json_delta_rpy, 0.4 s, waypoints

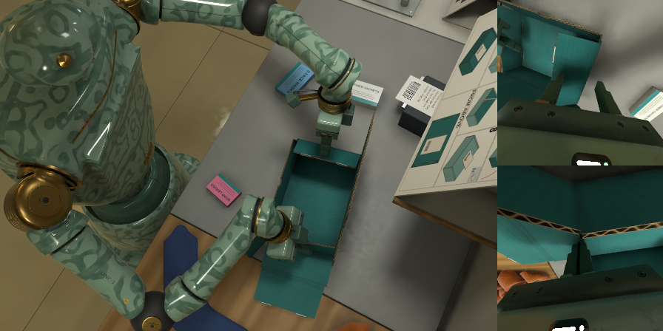R 594 -153 22, 49 0 -87, -1 100 -1, 2. L 598 75 120, -1 -24 -97, 2 97 -24, 58. Base. Camera 636 -415 1161, -18 35 -92, 97 23 -10

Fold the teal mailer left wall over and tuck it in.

{"right": {"position": {"x": -0.4, "y": 0.3, "z": -2.6}, "rotation": {"roll": -0.1, "pitch": 0.5, "yaw": 0.2}, "grip": 0.00}, "left": {"position": {"x": -0.5, "y": -10.4, "z": -29.7}, "rotation": {"roll": 12.9, "pitch": -0.6, "yaw": -0.1}, "grip": 0.71}}
